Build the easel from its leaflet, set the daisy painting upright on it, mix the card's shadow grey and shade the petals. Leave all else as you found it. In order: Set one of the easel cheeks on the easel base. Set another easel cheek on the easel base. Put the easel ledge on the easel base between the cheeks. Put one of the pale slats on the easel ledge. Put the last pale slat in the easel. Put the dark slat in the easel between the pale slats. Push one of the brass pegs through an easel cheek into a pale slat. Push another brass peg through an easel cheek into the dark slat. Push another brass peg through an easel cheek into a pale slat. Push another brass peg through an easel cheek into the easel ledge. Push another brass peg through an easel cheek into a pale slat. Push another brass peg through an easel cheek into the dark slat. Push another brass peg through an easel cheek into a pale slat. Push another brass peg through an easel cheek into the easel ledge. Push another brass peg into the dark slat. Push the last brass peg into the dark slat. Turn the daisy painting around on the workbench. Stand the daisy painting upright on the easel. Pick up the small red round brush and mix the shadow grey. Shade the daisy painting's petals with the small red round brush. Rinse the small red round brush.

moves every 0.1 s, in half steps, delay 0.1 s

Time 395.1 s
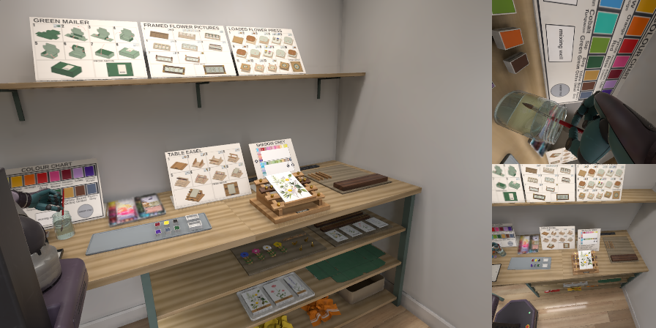C516 R307613511579549536458500591000t517536607i519553608m506544567r490541561l479540555e312524411

R527498481e508486494
R531498499
R523498517
R507498530
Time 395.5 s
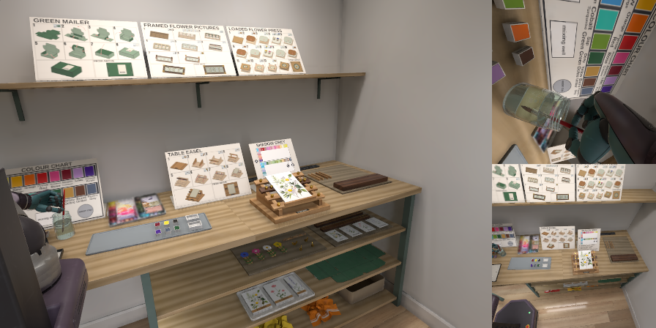C516 R311613509579549536458500591000t517536607i519553608m506544567r490541561l479540555e313522410

R489498528
R478500517
R476498497
R480498481
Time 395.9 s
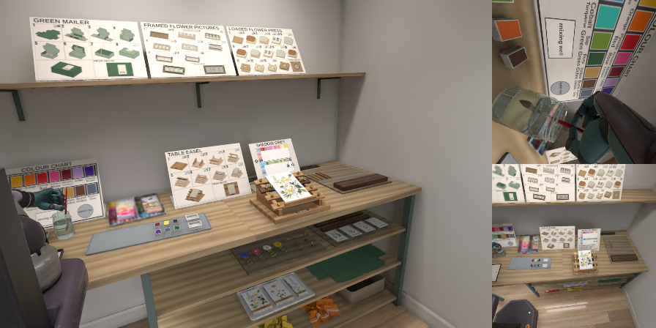C516 R309613513579549536459500591000t517536607i519553608m506544567r490541561l479540555e313524412

R490498479
R497498487
hold
hold
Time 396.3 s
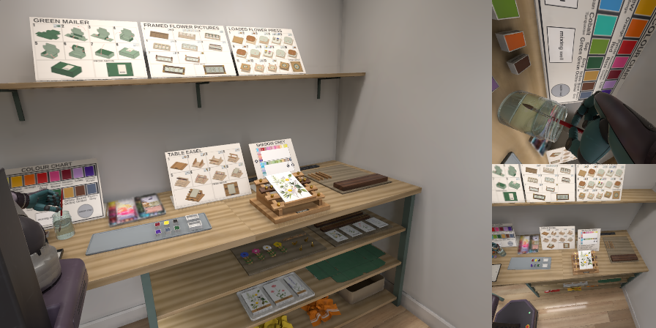C516 R307613510579549536458500591000t517536607i519553608m506544567r490541561l479540555e312524411

R511500488
R521498480
R530498484
R531498499
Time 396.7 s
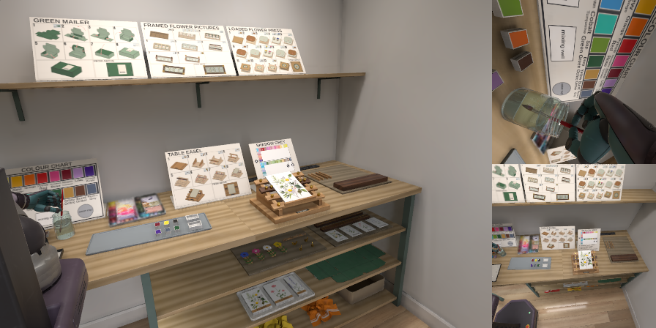C516 R309613509579549536458500591000t517536607i519553608m506544567r490541561l479540555e312523410

R523500517
R507498530
R489498528
R478498517
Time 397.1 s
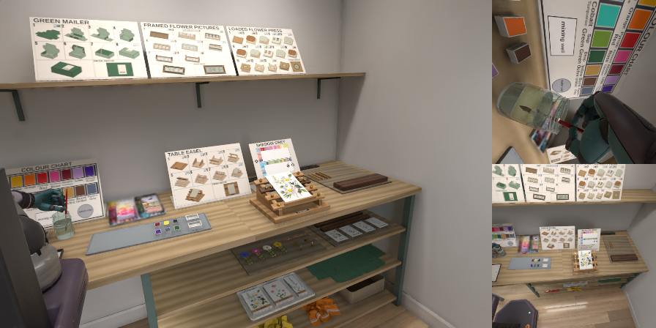C516 R311613512579549536458500591000t517536607i519553608m506544567r490541561l479540555e313523411

R476498497
R480498479
R497498469
R515498469
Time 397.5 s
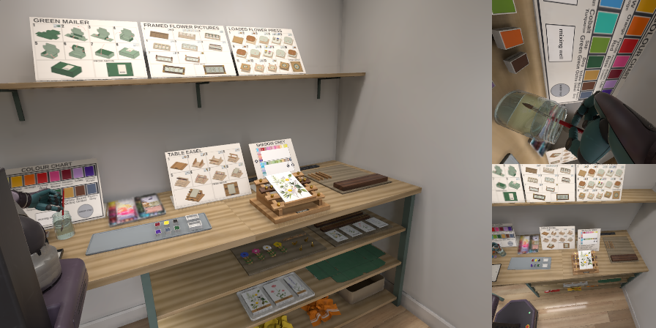C516 R307613511579549536458500591000t517536607i519553608m506544567r490541561l479540555e312524412

R529498482
R531498499
R522498519t501503498i501497498
R507500530
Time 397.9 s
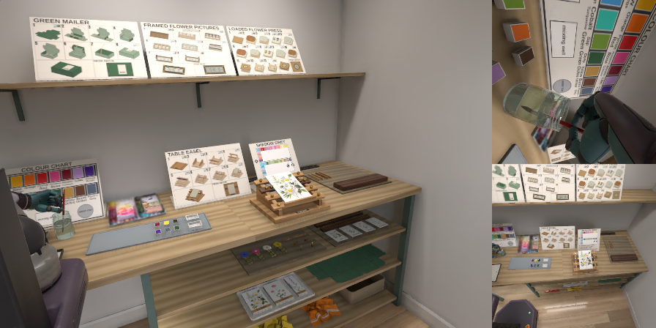C516 R311613509579549536458500591000t517536607i519553608m506544567r490541561l479540555e313522409

R489500528
R478500516
R476496497
R482498480
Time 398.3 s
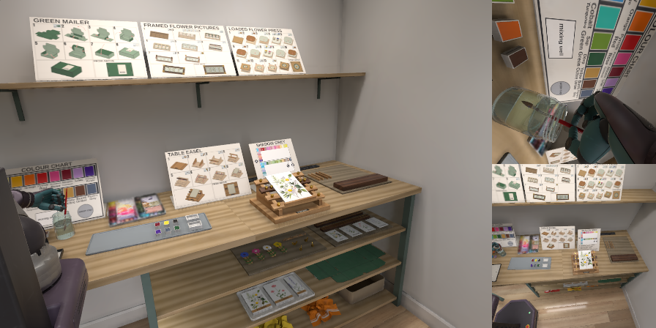C516 R309613513579549536459500591000t518536606i519553608m506544567r490541561l479540555e313524412

R497498469
R515498469
R526498483
R531498499
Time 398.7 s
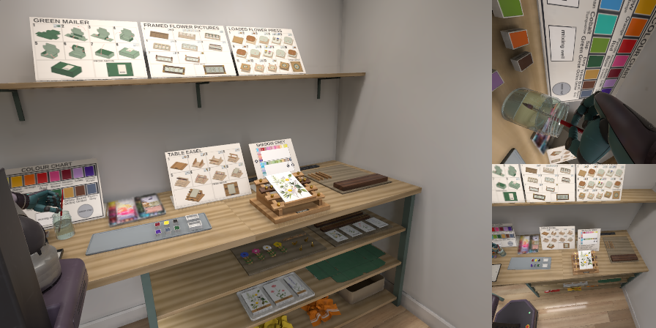C516 R308613508579549536458500591000t518536606i519553608m506544567r490541561l479540555e312523410

R523500517e508500518
R508498528
R489498528
R478498517
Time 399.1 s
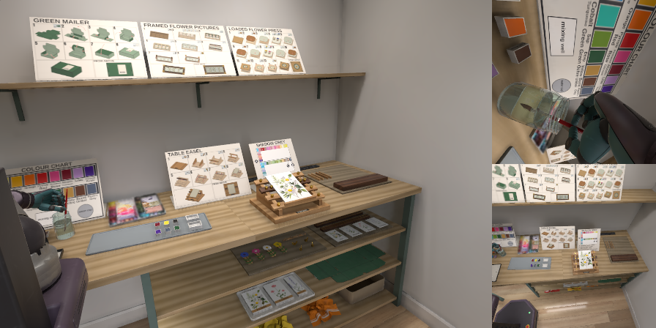C516 R311613511579549536458500591000t518536606i519553608m506544567r490541561l479540555e313522411

R474498498
R482498480
R499500469
R515498469
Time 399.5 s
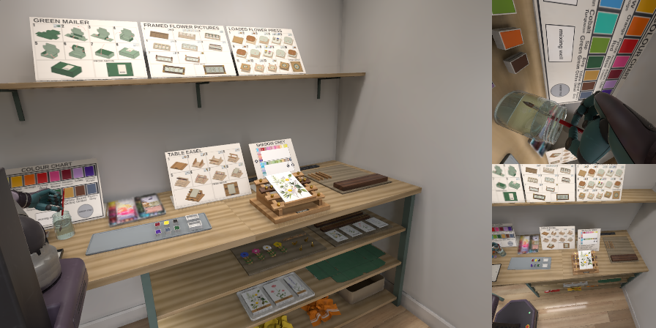C516 R307613511579549536458500591000t518536606i519553608m506544567r490541561l479540555e313524412

R529498482
R531498499
R521498517
R507498530
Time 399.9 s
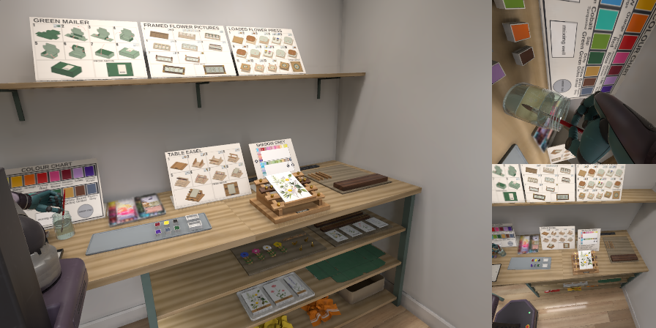C516 R311613509579549536458500591000t518536606i519553608m506544567r490541561l479540555e313522410

R489498528
R479500520
R480498508
hold
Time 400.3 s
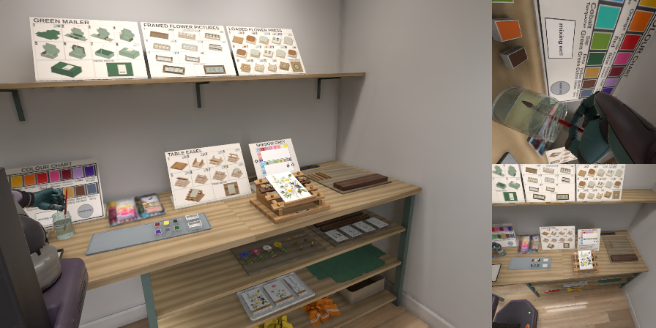C516 R309613513579549536459500591000t518536606i519553608m506544567r490541561l479540555e313524412

hold
hold
R496498489
R495498476
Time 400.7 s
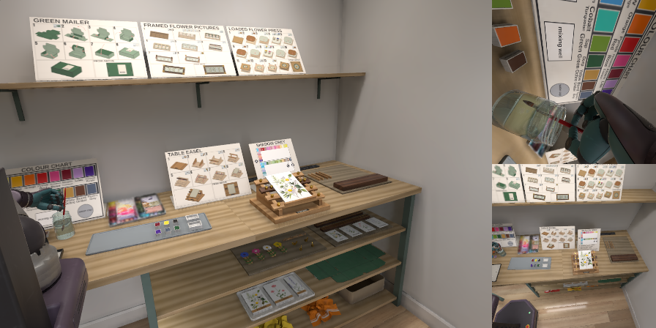C516 R308613513579549536459500591000t518536606i519553608m506544567r490541561l479540555e313524413

R501498467t500502500
R515498469
R529498482
R531498499
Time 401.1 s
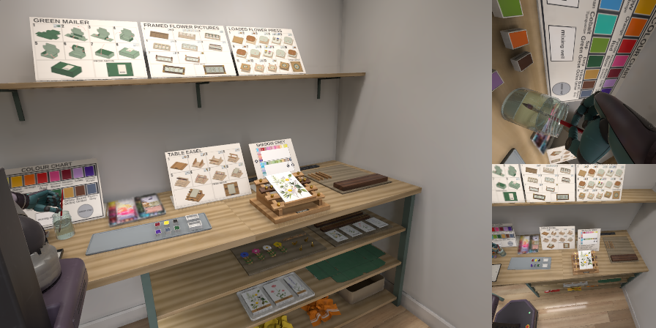C516 R308613508579549536458500591000t518536607i519553608m506544567r490541561l479540555e312523410

R523498517
R507500530
R489500528
R478500517
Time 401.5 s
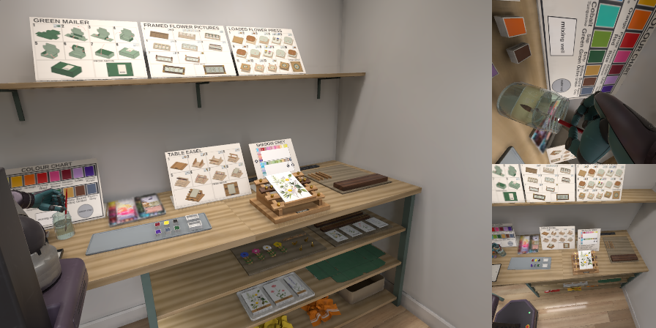C516 R311613511579549536458500591000t518536607i519553608m506544567r490541561l479540555e313523411

R476496497
R482498480
R497498469
R515498469
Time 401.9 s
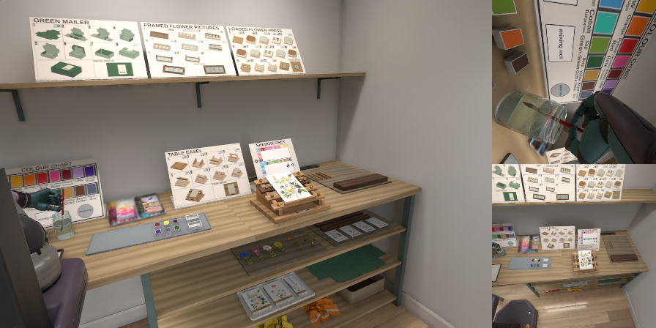C516 R307613512579549536459500591000t518536607i519553608m506544567r490541561l479540555e312524412

R527498481
R531498499
R522498519
R509498531
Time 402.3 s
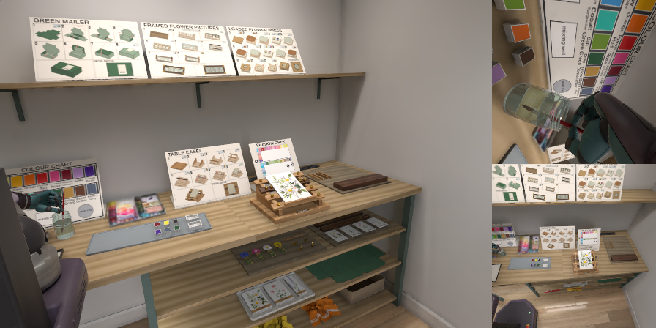C516 R311613509579549536458500591000t518536607i519553608m506544567r490541561l479540555e313522409

R489500528
R478500517
R474498496
R482498480
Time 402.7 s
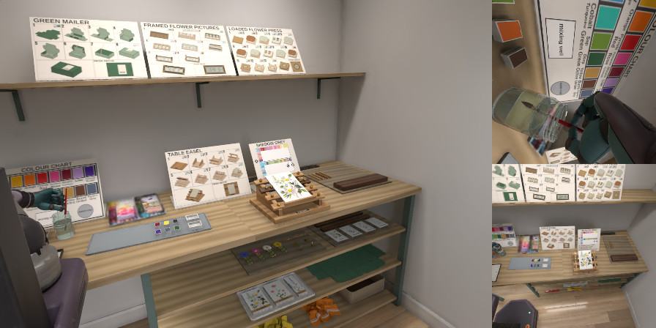C516 R309613513579549536459500591000t518536607i519553608m506544567r490541561l479540555e313524412

R497498469
R515498469
R527498481
R531498499
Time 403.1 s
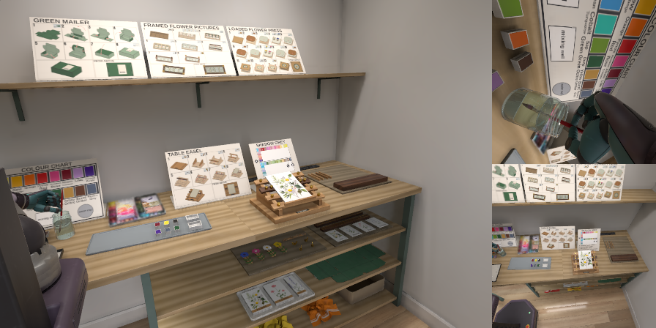C516 R308613509579549536458500591000t518536607i519553608m506544567r490541561l479540555e312523410

R523498517
R507498530e506510526
R489498528
R480496518
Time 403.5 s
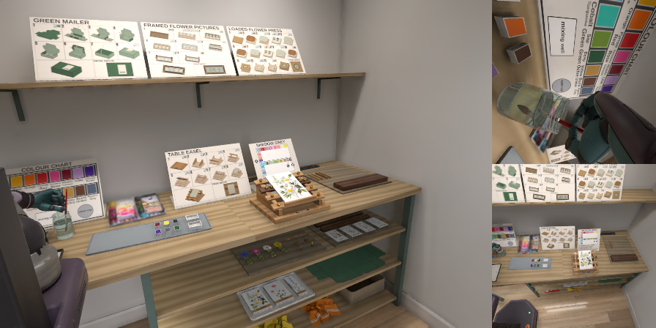C516 R311613511579549536459500591000t518536607i519553608m506544567r490541561l479540555e313523410

R489480504
R504462491
R519446488
R523436491
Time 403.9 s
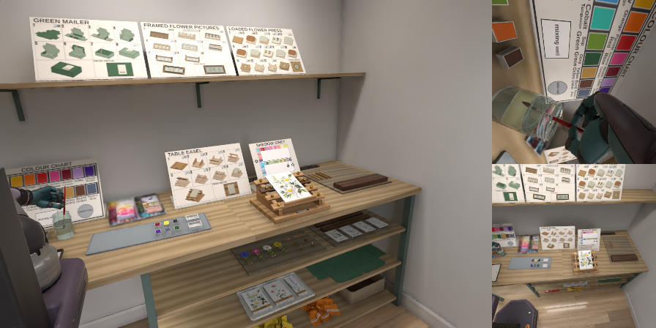C516 R310609512579549536459500591000t518536607i519553608m506544567r490541561l479540555e314522412

R523432497
R520428502
R521426505
R519430506
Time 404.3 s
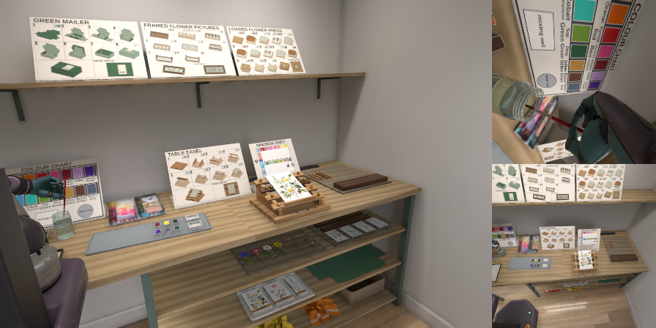C516 R313598512579549536458500591000t518536607i519553608m506544567r490541561l479540555e319515409

R514450503
R508474502
hold
hold
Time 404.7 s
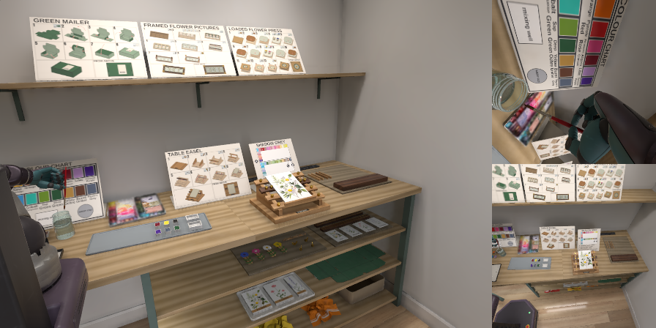C516 R315590513579549536458500591000t518536607i519553608m506544567r490541561l479540555e323510407

hold
R522480513504500501500
R542464530505500503500
R570472553509502504500
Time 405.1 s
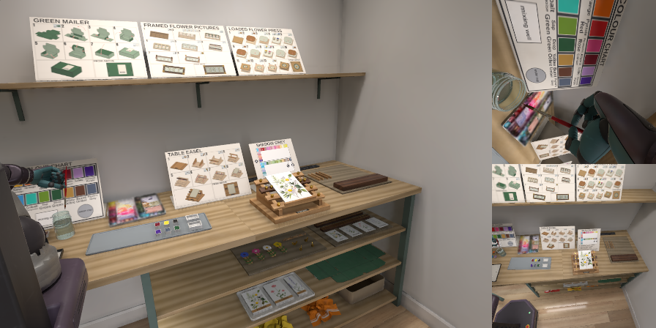C516 R316588514579549537458499591000t518536607i519553608m506544567r490541561l479540555e324510407

R585498567509500506500
R593520577511500507500
R597528579511500507500e502526548
R599528578513500507500
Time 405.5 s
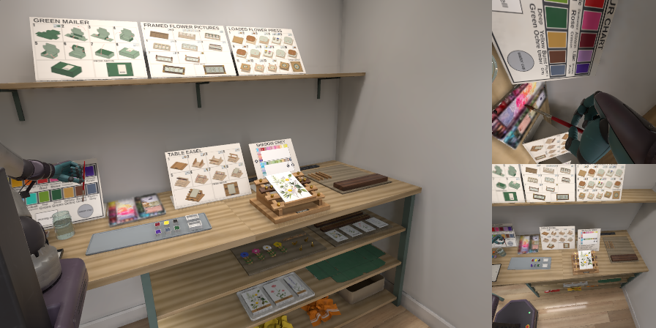C516 R330588526578550539459493591000t518536607i519553608m506544567r490541561l479540555e326510411

R599526578513500507500
R599528578513500507500
R597528577513500507500
R597528577513500507500t500503498
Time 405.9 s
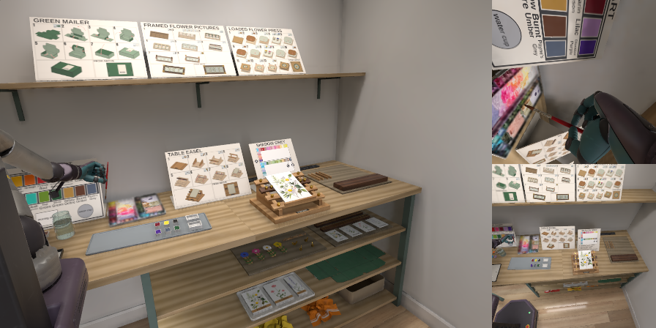C516 R346593540576550542460485590000t518536607i519553608m506544567r490541561l479540555e325516420

R597526577513498507500
R599526578513498507500
R599528578513500507500
R599528580513500507500
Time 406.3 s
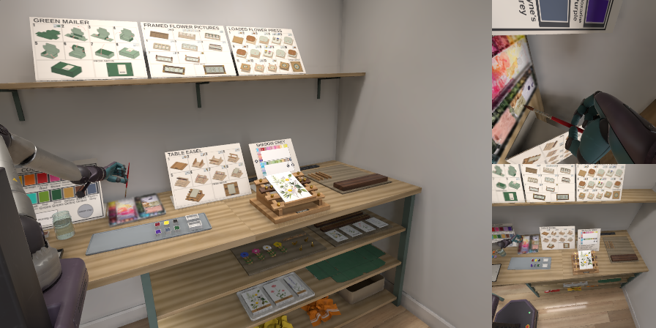C516 R363598553574549546461477589000t518536606i519553608m506544567r490541561l479540555e327525431

R595528579513500507500
R587532579511498507500
R572536578511498507500
R548542577
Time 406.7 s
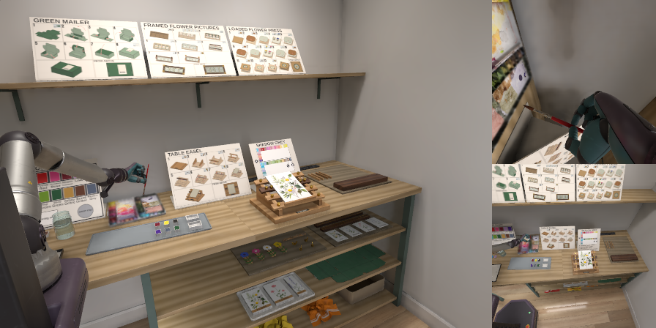C516 R379604568572549549462469587000t518536606i519553608m506544567r490541561l479540555e336534444

R527546572
R509548568
R504546562
R500532543
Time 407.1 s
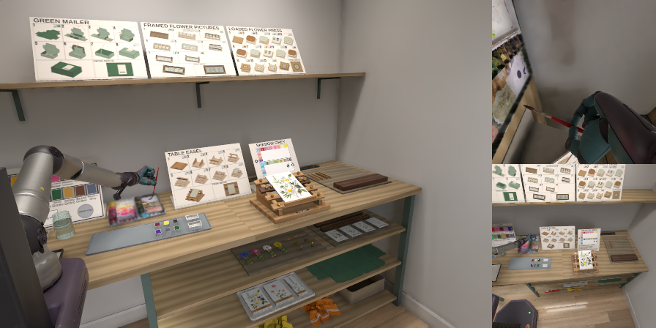C516 R384612580571549550462467587000t518536606i519553608m506544567r490541561l479540555e344547454

hold
hold
hold
hold
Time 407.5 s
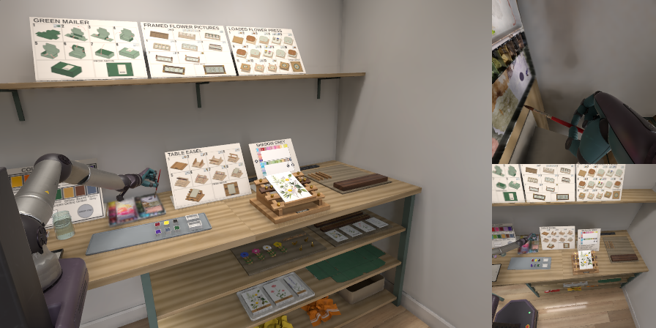C516 R384615584571549550462467586000t518536606i519553608m506544567r490541561l479540555e347555457

hold
hold
hold
R500498498
